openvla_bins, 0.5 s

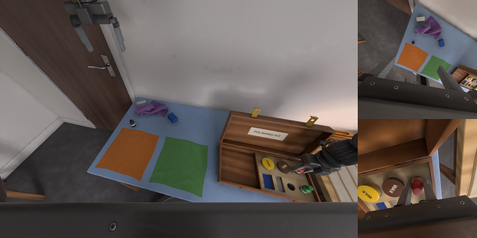R 584 244 576, 0 62 78, 97 18 -14, 29. L -266 -262 435, 0 62 78, 100 0 0, 110. Base. Head 0 52. Camera 648, 0 -62 -78

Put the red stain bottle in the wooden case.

128 129 129 128 128 128 102 128 128 128 128 128 128 255 128 128 128 128 128
